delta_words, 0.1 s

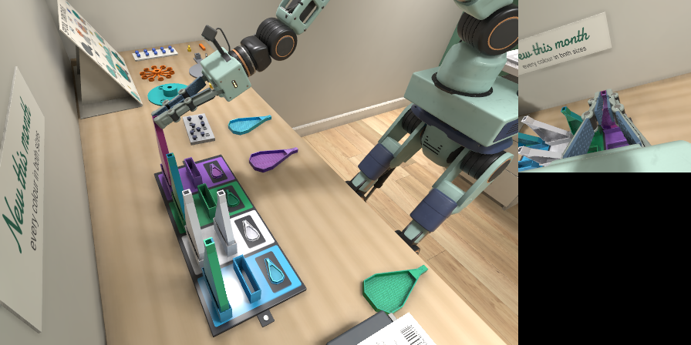R -184 341 527, -81 42 -41, -45 0 89, 10. Base. Camera 543, 2 68 73, 100 -3 0

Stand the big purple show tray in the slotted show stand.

R right 1 down 12 tipaway 0 close 10 B500500500
